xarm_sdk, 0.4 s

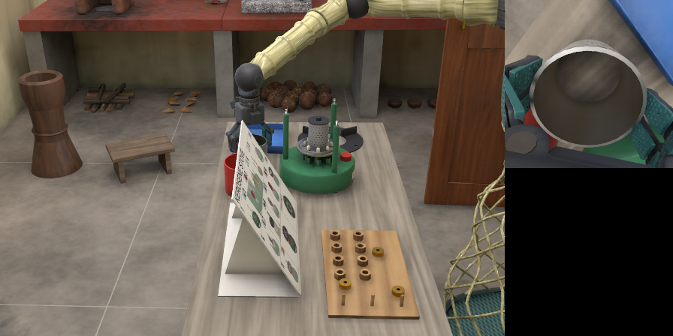R 844 -368 70, 0 0 -100, -97 -25 0, 105. Camera 1159 1412 943, -16 -87 -47, -98 19 -2
arm.set_servo_cartesian([844.1, -368.4, 70.3, -179.8, -0.1, -75.5])
arm.set_gripper_position(796)

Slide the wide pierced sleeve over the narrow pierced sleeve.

arm.set_servo_cartesian([844.8, -368.1, 74.2, -179.9, -0.2, -75.5])
arm.set_gripper_position(723)
